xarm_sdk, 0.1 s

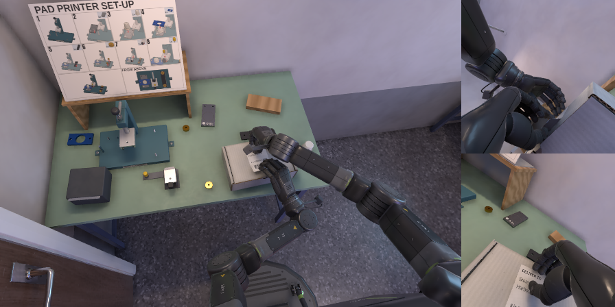R 597 22 90, 5 13 -99, 100 3 5, 18, tips 14 30 124, 21 63 125, 4 63 124, -12 66 121, -27 68 109. L 507 -8 99, 78 41 -47, -51 -1 -86, 16, tips 15 -29 125, 21 -61 125, 4 -60 125, -12 -61 121, -27 -63 109. Base. Camera 125 240 1004, 44 -12 -89, -17 -98 5
right.set_servo_cartesian([596.9, 21.5, 89.7, 177.1, -7.2, 91.9])
right.set_gripper_position(161)
right.move_thumb(14.2, 29.7, 123.5)
right.move_index(21.0, 63.3, 124.9)
right.move_middle(4.2, 62.5, 123.9)
right.move_ring(-12.2, 65.9, 121.3)
right.move_little(-27.4, 67.8, 109.3)
left.set_servo_cartesian([507.0, -7.8, 99.3, -118.7, 11.4, -68.5])
left.set_gripper_position(145)
left.move_thumb(15.1, -29.2, 124.7)
left.move_index(21.3, -60.8, 125.4)
left.move_middle(4.1, -60.4, 124.7)
left.move_ring(-12.3, -60.8, 121.1)
left.move_little(-27.0, -63.2, 108.9)
base.move(0.0, 0.0, 0.0)

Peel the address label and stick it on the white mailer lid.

right.set_servo_cartesian([596.8, 20.1, 81.8, 177.0, -7.1, 91.7])
right.set_gripper_position(143)
right.move_thumb(14.9, 32.2, 123.9)
right.move_index(21.0, 62.9, 124.9)
right.move_middle(4.2, 65.0, 124.7)
right.move_ring(-12.2, 66.5, 121.4)
right.move_little(-27.4, 67.6, 109.3)
left.set_servo_cartesian([504.2, -10.5, 100.6, -118.8, 11.4, -68.6])
left.set_gripper_position(120)
left.move_thumb(13.3, -31.6, 123.6)
left.move_index(21.3, -60.6, 125.3)
left.move_middle(4.2, -60.4, 124.7)
left.move_ring(-12.3, -60.9, 121.1)
left.move_little(-27.1, -63.3, 108.9)
base.move(-0.1, -0.1, 0.0)
